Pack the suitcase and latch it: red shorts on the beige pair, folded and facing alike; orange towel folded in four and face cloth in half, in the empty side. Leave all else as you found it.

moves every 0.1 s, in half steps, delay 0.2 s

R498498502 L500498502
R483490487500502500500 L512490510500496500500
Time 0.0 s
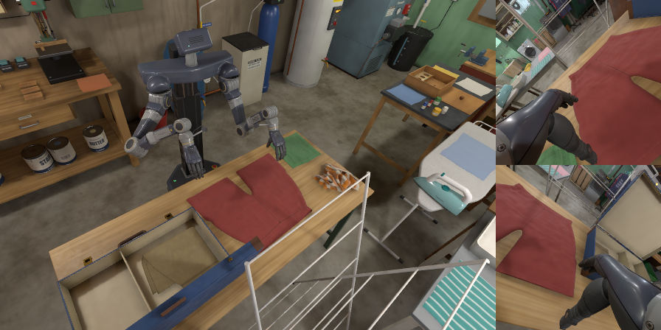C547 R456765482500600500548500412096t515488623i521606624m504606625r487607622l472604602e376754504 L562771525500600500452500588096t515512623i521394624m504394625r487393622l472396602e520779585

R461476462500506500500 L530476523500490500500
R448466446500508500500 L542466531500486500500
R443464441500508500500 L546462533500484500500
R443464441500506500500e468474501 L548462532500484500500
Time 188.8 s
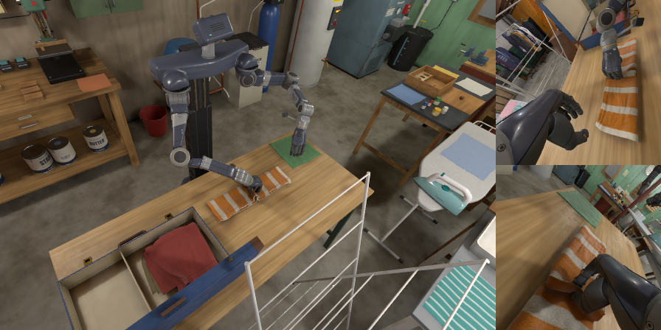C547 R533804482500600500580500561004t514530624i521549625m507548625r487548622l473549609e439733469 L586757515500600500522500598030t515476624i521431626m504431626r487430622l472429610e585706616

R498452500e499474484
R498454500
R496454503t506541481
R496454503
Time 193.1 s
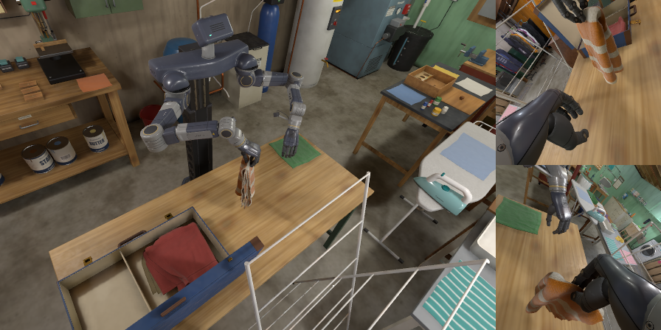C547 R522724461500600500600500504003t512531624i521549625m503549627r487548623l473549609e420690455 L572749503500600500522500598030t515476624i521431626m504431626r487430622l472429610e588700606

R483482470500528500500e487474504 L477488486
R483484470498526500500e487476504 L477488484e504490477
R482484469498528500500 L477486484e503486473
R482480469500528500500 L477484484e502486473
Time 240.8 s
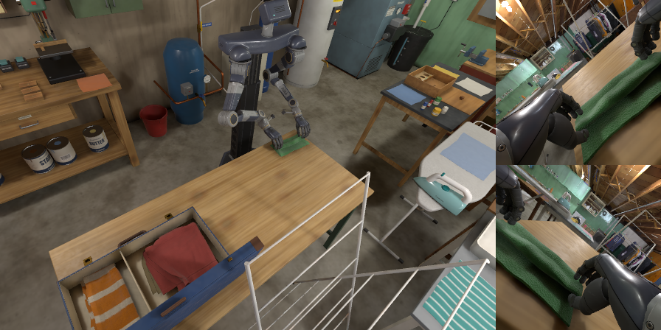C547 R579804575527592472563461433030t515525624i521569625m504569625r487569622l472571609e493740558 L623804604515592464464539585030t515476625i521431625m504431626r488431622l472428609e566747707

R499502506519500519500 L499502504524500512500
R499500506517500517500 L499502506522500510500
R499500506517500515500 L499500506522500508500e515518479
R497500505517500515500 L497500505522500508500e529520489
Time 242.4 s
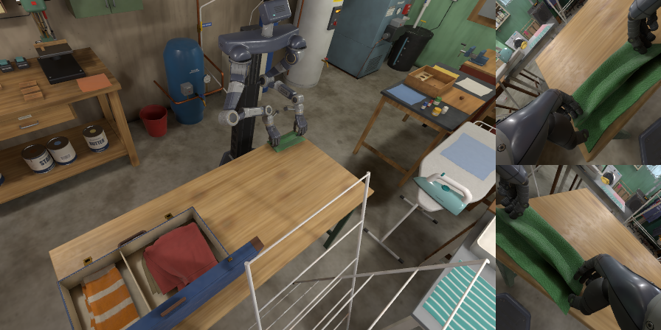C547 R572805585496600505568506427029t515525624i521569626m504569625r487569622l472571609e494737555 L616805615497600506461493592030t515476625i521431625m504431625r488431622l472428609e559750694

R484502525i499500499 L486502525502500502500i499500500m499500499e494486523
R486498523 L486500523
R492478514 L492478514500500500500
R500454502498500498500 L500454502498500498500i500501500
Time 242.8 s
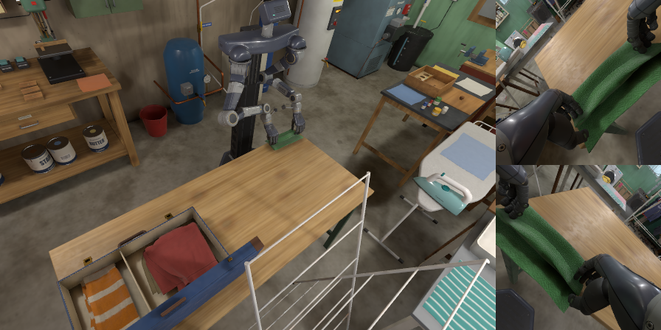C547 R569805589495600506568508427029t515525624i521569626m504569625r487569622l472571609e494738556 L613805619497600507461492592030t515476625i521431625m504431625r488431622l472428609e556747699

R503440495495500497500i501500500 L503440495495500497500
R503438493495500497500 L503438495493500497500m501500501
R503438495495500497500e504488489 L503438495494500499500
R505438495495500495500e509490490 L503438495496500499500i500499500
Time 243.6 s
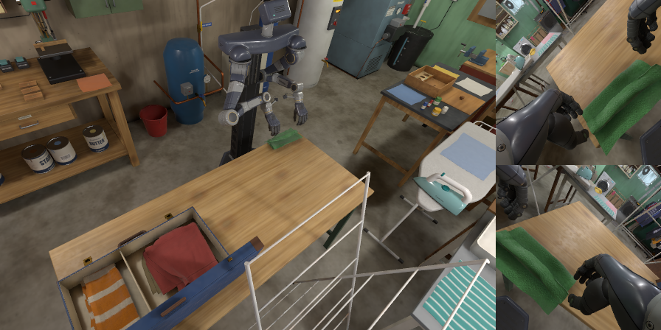C547 R569783589499600501568501427029t515525624i521569625m504568625r487569622l472571609e494735554 L614783619500600502461498592030t515476625i521431625m504431626r488431622l472428609e556746700

hold
hold
hold
hold
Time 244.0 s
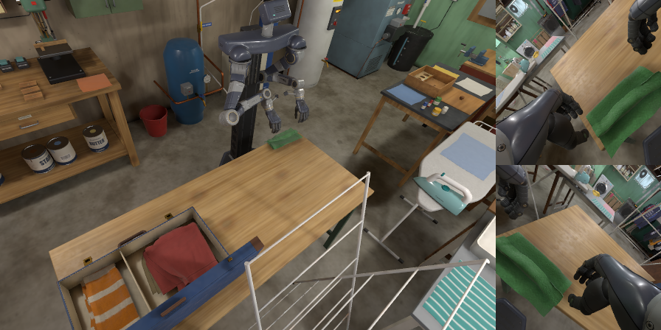C547 R569779589500600500568500427029t515525624i521569625m504568625r487569622l472571609e495735554 L614778618500600500461500592030t515476625i521431625m504431626r488431622l472428609e557747699

R508514499503504495500t500505500i500494500m500495500r500494500l500495500 L501516494499496504500t500494500i500505500m500505500r500506500l500505500
R517530495507508493500i500491500 L501532484495492509500
R521538492507508493500i500496500m500495500r500494500l500495500 L501536480496490511500t500494500i500505500m500506500r500506500l500505500
R519538493507508493500t500504500i500496500m500495500r500495500l500495500 L501536480495490509500t500495500i500506500m500506500r500505500l500505500
R519538493507510491500t500504500i500498500m500496500l500496500 L499538482493492509500t500499500i500501500m500501500l500505500
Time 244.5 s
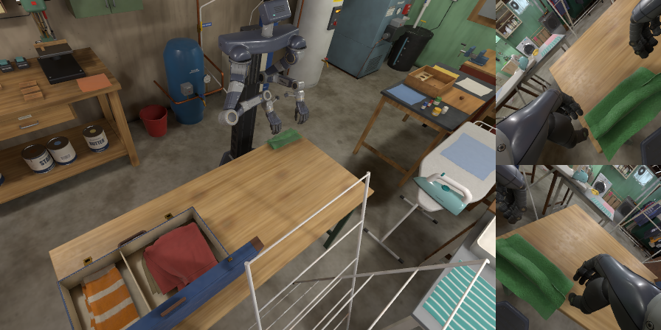C547 R571782588503600503566500425022t515528624i521564625m504565625r487565622l472568609e494736555 L614782616497600499458500591023t515472625i521434626m504435626r488435622l472432609e557747698

R519536493507510491500t500504500 L501538482493492509500t500491498i500505499m500503499
R519536493509508490500 L501536482496490511500t500498500i500502500m500502500
R521536492509508492500t501509498i499495499m500497499e497506507 L499536482496490511500t500492498i500505499m500503499
R521536492507510493500t500502500i500499500m500499500 L501536482495490509500t501488496i500508498m500504499
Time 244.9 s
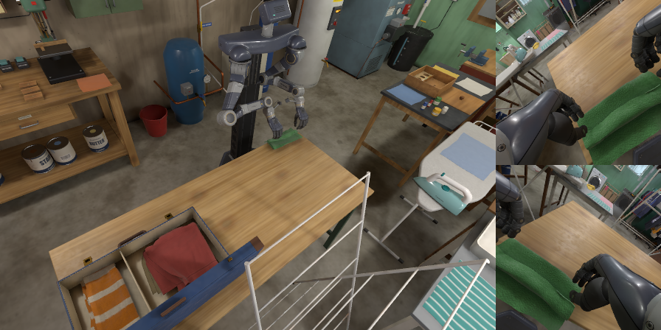C547 R576790586509599507561500421013t515532624i521560625m504560625r487560622l472563609e491738557 L614790611490599495452500588014t515467624i521438625m504438625r488439622l472437609e558749695

R519534495507510491500t500507498i500497499m500498499 L501536482495492509500t500502500i501500500m499500500
R510528496t499496501i500502501m500501501 L498528490i500497501m500499501
R502520500 L500518498498498500500m500498501
R498516502 L498516502
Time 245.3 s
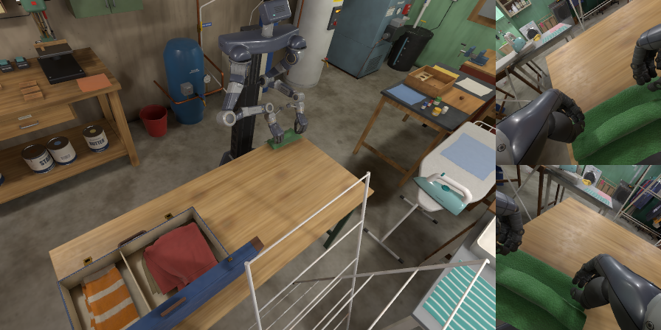C547 R581799584516598512555502417005t516537624i521558625m504558625r487560622l472562609e491741560 L614799607482598491446498584000t516458622i521445624m504442625r488440622l472438609e559751693

R498516502m500501500 L498516502t500501501
R500516500 L500516502
R500516502 L500516502
R500516502 L500516502
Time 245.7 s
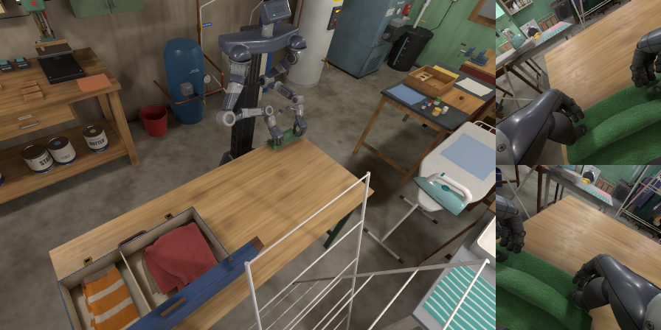C547 R581802584517598513555502417010t515534624i521559626m504559626r487560622l472562609e491742561 L614802606482598490445498584010t515466624i521441625m504441625r488440622l472438609e559751693

R498514502 L500514502
R498508502 L498510502
hold
hold
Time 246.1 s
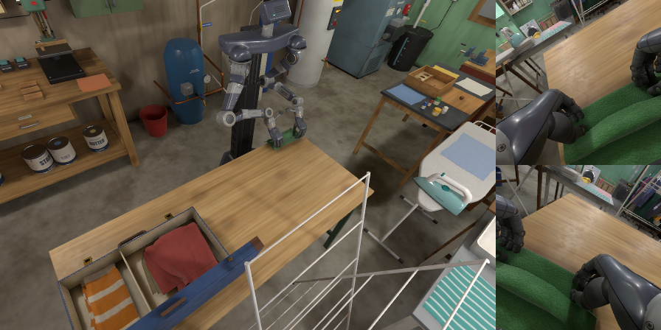C547 R581806584517598513555501417010t515534624i521559626m504560625r488560622l472562609e491743561 L614806606482598490445499584010t515466625i521440625m504441625r488440622l472438609e560751693

R500504500t500496500i500504500m500505500r500505500l500504500 L500504500t500504500i500496500m500495500r500496500l500496500
R502504498t500486500i500513500m500515500r500515500l500511500 L502504500t500514499i500488500m500485500r500486500l500490500
Rt500474499i500521500m500526500r500524499l501517501 L502504498t500525499i500480500m500473500r500476499l499483501
R504502497t501464498i500530499m500534499r501534498l499524500 L504502497t500536497i500474500m500465499r500466498l500476500
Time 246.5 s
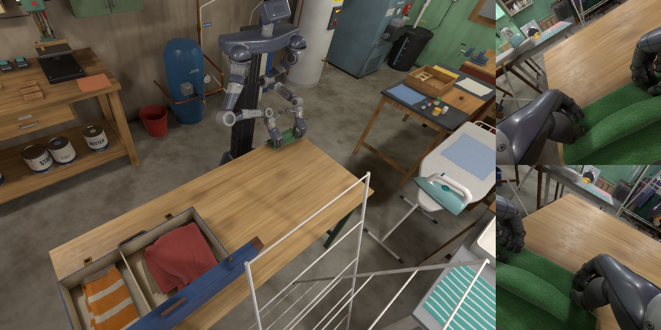C547 R581806584517598513555501417013t515533624i521561625m504560624r488561621l472564609e491743561 L614806606482598490445499584013t515467625i521439625m504440624r488440621l472436609e560751693

R503502495t501458495i500538496m500539496r501537496l500524497 L504502497t500542495i500470499m500460496r501460496l500475497
R503504493t501458491i500541492m500541493r501540493l500522493 L503504495t500542491i500473499m500459493r501460493l500478493
R503502493t502467489i500523495m500533492r501530493l501512495 Lt502531491m500466492r501470493l501485493
R503500495t500496499i500502500m500523494r500518495l500508496 L502500498t500504500i500492498m500477494r500483495l501492496
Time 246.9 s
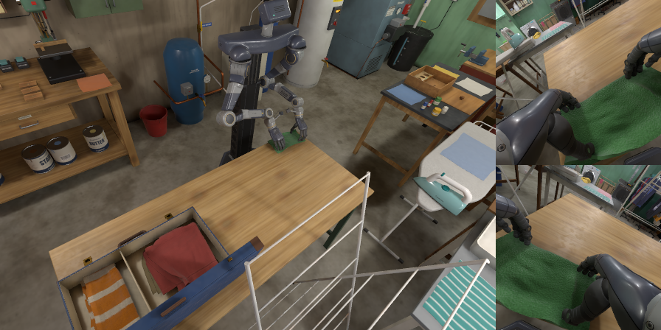C547 R582806584517598513555501417093t516491622i521599624m504600623r489600619l472593608e491743561 L615806605482598490445499584089t516508622i521406625m504400623r488400619l472407608e561752692

R502498498t498508503i500490504m500505500r499499503l500504498 L504500497t499489505i500498499m500498502r499498502l500494497
R502498500t498514506m500487508r498487507 L504500497t498485507m500515508r499512507
R502498500t499510504i501499500m500481508r499485507 L502500498i500495498m500519508r499515508
R502500498m500484506r499489504 L502500498m500514505r499512505
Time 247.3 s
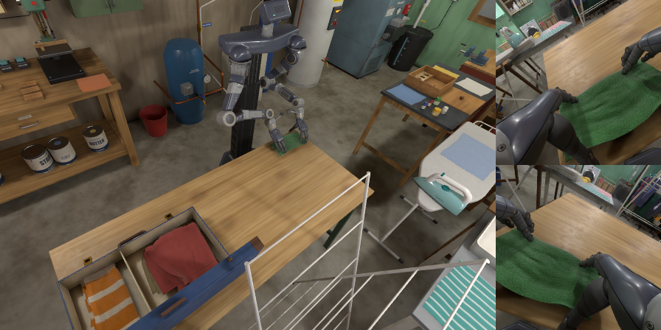C547 R583807582517598513555501417096t516481620i521605624m504626617r488621615l472604603e491742561 L615807604482598490445499584096t516519621i521397625m504376618r488378615l472397603e562753691

R502500498i501503499r500494503 L502500498i500494498m500508502r499507502
R504502497i500505498m499494501r500496502 L502500498m500506502
Ri500506498m499495501r500496502 Lm500506501r500504501
R502502500i500506498m499496501 L502502498i500501500
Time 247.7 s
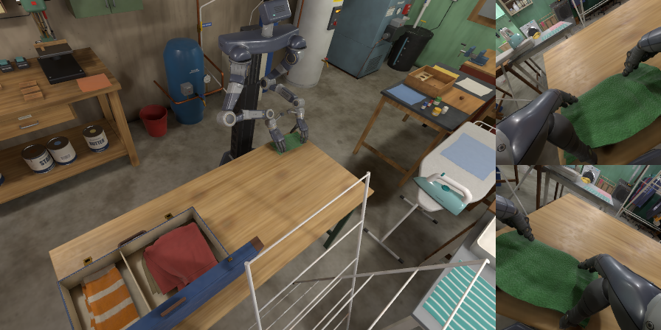C547 R583806581517598512555501417096t515488623i521601626m504609624r488608621l472604602e491742561 L616807603482598490445499584096t515513623i521395624m504391624r488391621l472396602e562754691

R502502498i500505498m500496501 L502502498i500503501
R504502497i500501500r500499500 L502500498m499502501
R504502497i500499501m500498501 L502502498r500499500
R504502497m500500501r499502499 L504502497m499500501
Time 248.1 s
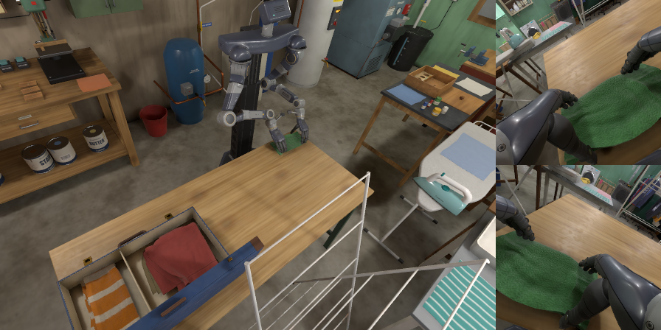C547 R584806580517598512555501417096t515488623i521607624m504605625r488604623l472604602e491742561 L616806602483598490445499584096t515512623i521393624m504396625r488395622l472396602e563754690

R502502498m500501500 L504502497r499498500
R502502498m500502500r499502499e505494493 L504502497m500498500
R503502495r500502500 L504502497m500497500
R503502495m500503499 L503502495m500496499r500499499
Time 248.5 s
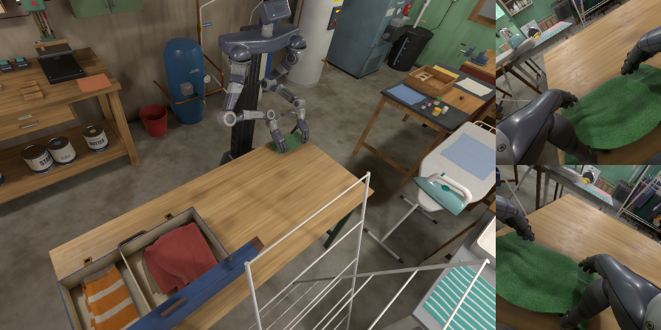C547 R584806580517598512555501417096t515488623i521606624m504603626r487606622l472604602e492742561 L617806602483598490445499584096t515513623i521394624m504397626r487394622l472396602e564755690

R503502495 L503502495
R503502495m500503499 L504502497m500496499
R503502495m500503500 L504500497r500499500
R501500496 L503500495m500498500
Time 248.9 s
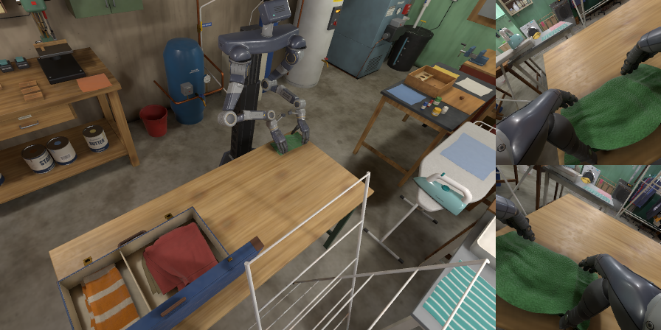C547 R585807579517598512555501417096t515488623i521606624m504605625r487607622l472604602e492742560 L617807601482598490445499584096t515513623i521394624m504395625r487394621l472396602e565755689

R501500496
R504500497 L502500498
R504500497 L504500497
R502500498r500499499 L504500497m500501500
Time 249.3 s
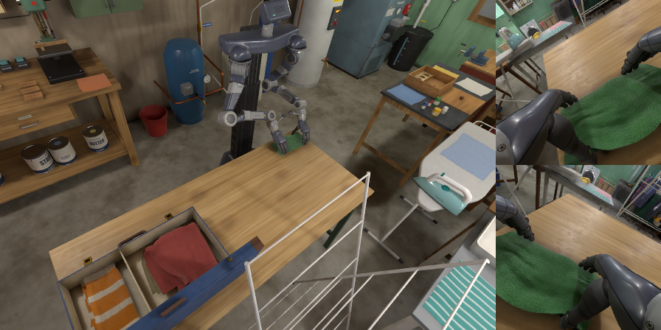C547 R586807578517598512555501417096t515488623i521606624m504608625r487607622l472604602e493741560 L618807600482598490445499584096t515513623i521394624m504392625r487393621l472396602e566756688

R501500496m500499500 L502500498
R503500495 L502500498
R504500497 L504500497m500501500
R502500500 L504500497
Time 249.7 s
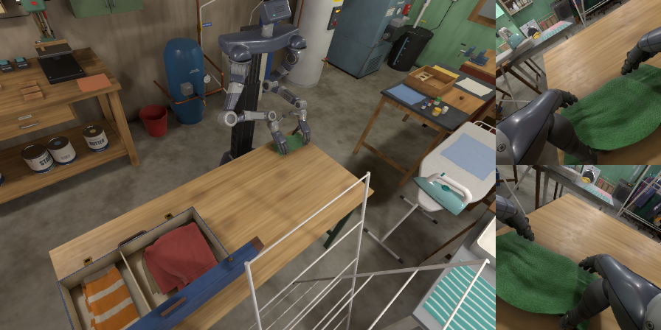C547 R586807577517598513555501417096t515488623i521606624m504608625r487606621l472604602e493741559 L619807599482598490445499584096t515513623i521394624m504392625r487393621l472396602e567757688

R500500500r500501501
L500500500
hold
hold
hold
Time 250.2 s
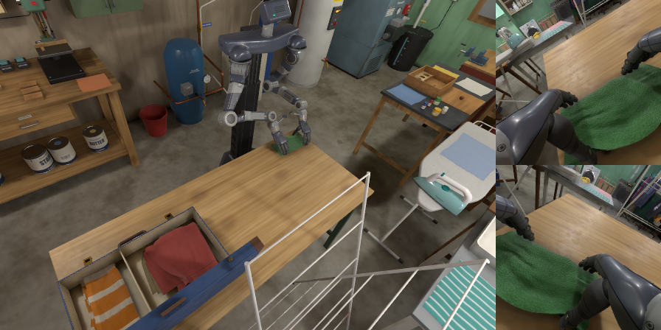C547 R587807576517598513555501417096t515488623i521606624m504607625r487607622l472604602e493741559 L619807598482598490445499584096t515513623i521394624m504393625r487393622l472396602e568757687

Rm499499500
L500502500
hold
hold
Lr500501500
hold
Rm500500501
hold
Rr500500499 Lm500501501
Rm501500500
hold
Lr500500501
Rr500500501
R500500502
Rr500499501
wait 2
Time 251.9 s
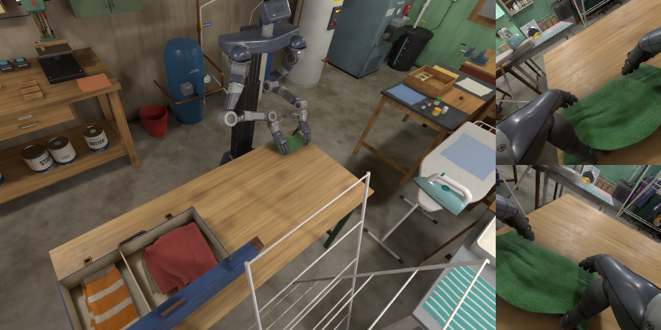C547 R587807576517598512555501417096t515488623i521606624m504606626r488607622l472604602e493741559 L619807598483598490445499584096t515513623i521394624m504394626r488393622l472396602e568757687

Rm500500499
Lm500500499r500500499
hold
hold
hold
hold
hold
Lm500501501
hold
Lr500501501
Rr499499500
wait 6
Rr501500500
R500492502 L498492500
R500474502 L498474500
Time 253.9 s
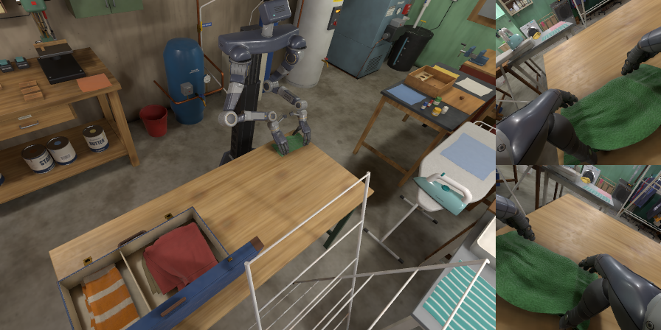C547 R587807576517598513555501417096t515488623i521606624m504606625r487607622l472604602e493741559 L619807598482598490445499584096t515513623i521394624m504394625r488393622l472396602e568757687

R500458502 L500458502
R498452500 L500452502m500499499r500499500
R498462500 L498462500
R500482500 L498480500m500499500
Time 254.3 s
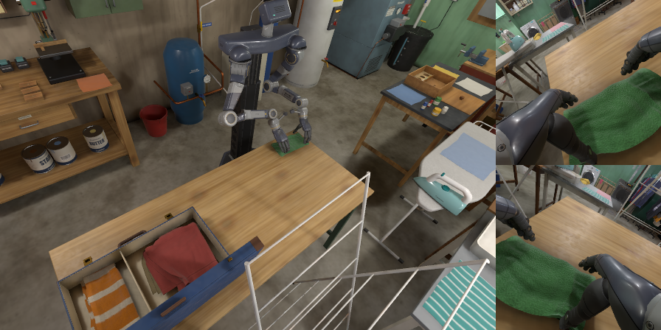C547 R587800576517598513555501417096t515488623i521606624m504606625r488607621l472604602e493740558 L619801598482598490445499584096t515513623i521394624m504394626r488394622l472396602e568757687

R500496502 L500494502
Re503496495
hold
hold
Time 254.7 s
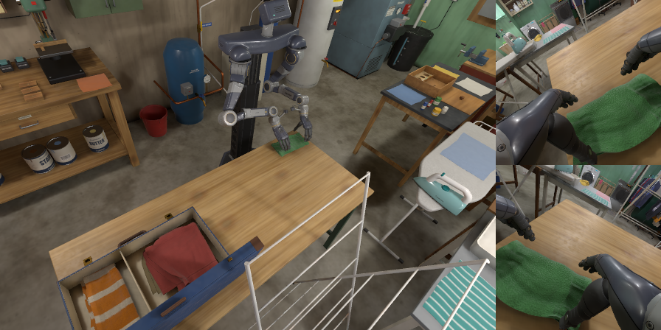C547 R587797576517598513555502417096t515488623i521606624m504606625r488607621l472604602e493739557 L619797598482598490445499584096t515513623i521394624m504393625r488393622l472396602e569758687

R498498502500498500500t500502501i500498501m500498501r500499500l500499500
R498496500498488500500t500515502i500486502m500489501r500490500l500493504 L504492501500506498500
R498494498496476501500t500517501i500484501m500487500r500488500l500490505 L509482503500512498500
R497492496496472501500i500487500m500488500r500488500l500489505 L511478502500514498500
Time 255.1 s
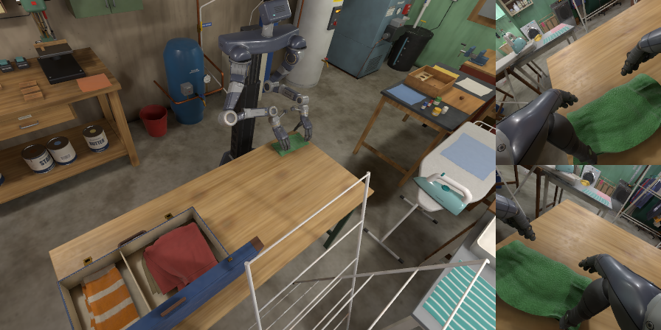C547 R587797576516598513557502418096t515489623i521605624m504605625r488606621l472602603e493738557 L619797598482598490446498584096t515513623i521394624m504393625r488393622l472396602e569758687

R495492497496470501500t499509500i500491500m500488500r500488500l500489503 L512478500501514496500
R496492499496470501500t499506500i500489500m500488500r499488500l500489502 L510480500501514496500
R496492499496472499500t500507500i500495500m500488500r499488500l500495500e497454472 L511480502499512496500
R496492499496472499500i500496500m500495500r500495500l500496500e501452471 L513478504499512496500
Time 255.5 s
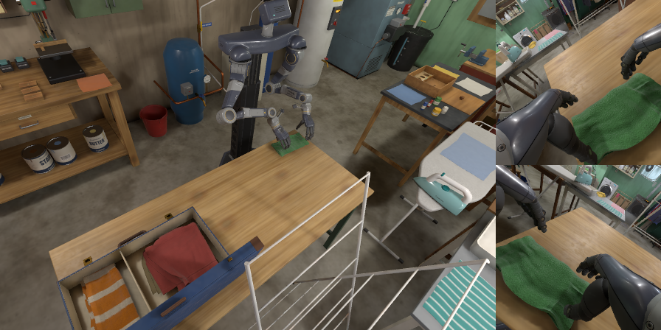C547 R586795575513598513571500430070t515505624i521589625m504591625r488592622l472590609e491731552 L622793598484598492454499589096t515513623i521394624m504393625r488393622l472396602e573760685

R496492499496470501500t500504500i500497500m500497500r500496500e502454475 L513478502501514496500
R498492498496470501500t500502500i500498500e504454477 L511480502501514496500
R497492496496472501500t500511499i500494499m500496499e506452479 L511480502501512496500
R496492499496472501500t500503500i500498500m500499500e511450480 L513480502499512496500
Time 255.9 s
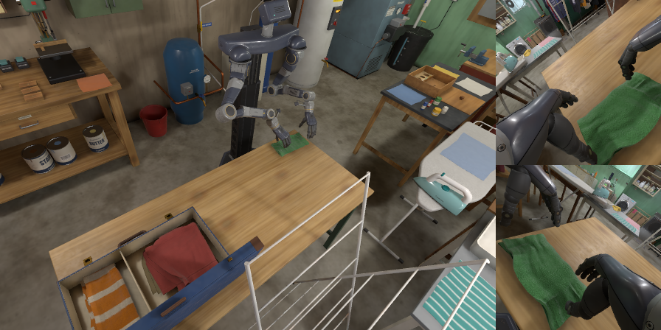C547 R585794575510599512585498447054t515512624i521581626m504581625r487582622l472583609e491722546 L625788598486599494463500593096t515513623i521394624m504393625r488393622l472396602e577762682

R496492499496472501500t501510499i500494500m500497500e517448481 L511480502499514496500
R496492499496470501500t500496500i500502500m500501500 L511478502501514496500
R496492499496470501500 L513478502501512496500
R498492498494472499500 L513480502500512498500
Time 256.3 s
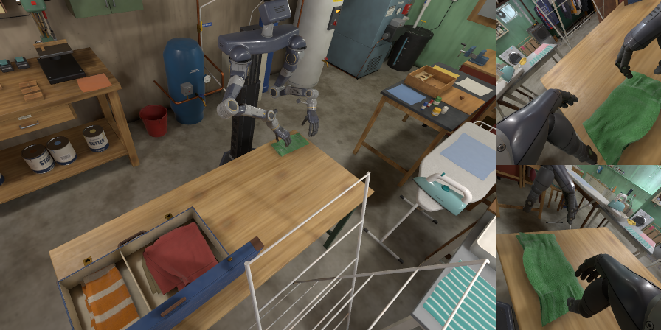C547 R584792574507599511595497470042t515520624i521576625m504578625r487580622l472582609e493711541 L627784598489599496474501597096t515513623i521394624m504393625r488393622l472396602e581763679

R496492499494472499500 L511480502500514498500
R496492499496470501500 L511480502501514496500
R496492499496470501500 L513478502501512496500
R496492499496472501500 L513478502501512496500
